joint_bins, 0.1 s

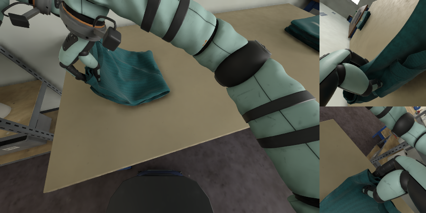R joints 112 16 -48 79 124 -99 10, 461 177 147, 7 -3 -100, -28 96 -5, 2, tips 15 33 103, 18 47 105, 4 47 105. L joints 87 68 -35 79 137 -91 -19, 651 230 147, 18 -12 -98, -25 95 -17, 2, tips 14 -33 103, 18 -47 105, 4 -47 105. Torso joints 89. Base. Head 0 40. Camera 259 2 359, 49 0 -87, 0 -100 0

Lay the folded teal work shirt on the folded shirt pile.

128 129 129 129 128 128 128 1 128 128 128 128 128 128 128 128 128 129 128 128 128 128 128 129 0 128 128 128 128 128 128 128 128 128 128 128 128 128 128 128
